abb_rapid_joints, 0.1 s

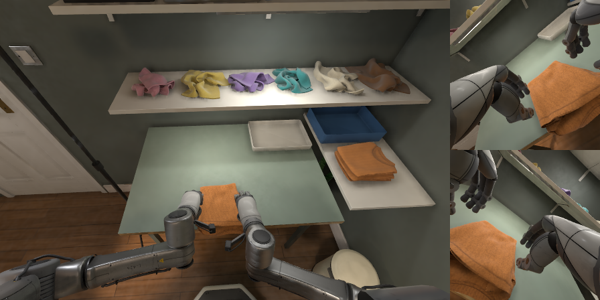R joints 1 28 -64 107 -48 -62 83, 447 -82 910, 40 2 -92, 91 6 40, 33, tips 15 26 134, 25 75 135, 7 75 135, -11 75 131. L joints 18 34 -75 115 -19 -76 83, 450 81 911, 12 -1 -99, -99 7 -12, 32, tips 15 -26 134, 25 -75 135, 7 -75 136, -12 -76 131. Torso joints 938. Base. Camera 130 -4 1633, 65 -4 -76, -6 -100 0
T_ROB_R: MoveAbsJ [1.3,28.0,-64.3,106.7,-48.0,-61.8,82.9], vmax, fine, tool0;
T_ROB_R: g_MoveTo 32.7;
T_ROB_R: Set_thumb [14.6,26.2,134.1];
T_ROB_R: Set_index [24.7,75.0,135.3];
T_ROB_R: Set_middle [6.9,75.2,135.4];
T_ROB_R: Set_ring [-11.3,75.3,131.4];
T_ROB_L: MoveAbsJ [17.6,33.8,-75.1,114.6,-19.1,-76.5,82.7], vmax, fine, tool0;
T_ROB_L: g_MoveTo 32.3;
T_ROB_L: Set_thumb [14.6,-26.4,134.4];
T_ROB_L: Set_index [25.0,-74.7,135.2];
T_ROB_L: Set_middle [6.5,-75.1,135.5];
T_ROB_L: Set_ring [-11.5,-75.6,131.2];
Set_torso [937.9];
Set_base [0.0,0.0,0.0];

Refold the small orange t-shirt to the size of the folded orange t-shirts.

T_ROB_R: MoveAbsJ [-3.0,28.7,-65.1,103.7,-59.2,-58.6,91.2], vmax, fine, tool0;
T_ROB_R: g_MoveTo 33.0;
T_ROB_R: Set_thumb [14.3,26.0,134.0];
T_ROB_R: Set_index [24.6,75.3,135.3];
T_ROB_L: MoveAbsJ [13.1,33.8,-78.0,112.6,-30.6,-74.3,87.3], vmax, fine, tool0;
T_ROB_L: g_MoveTo 32.2;
T_ROB_L: Set_thumb [14.1,-26.5,134.3];
T_ROB_L: Set_index [24.8,-75.4,135.0];
T_ROB_L: Set_ring [-11.5,-75.8,131.0];
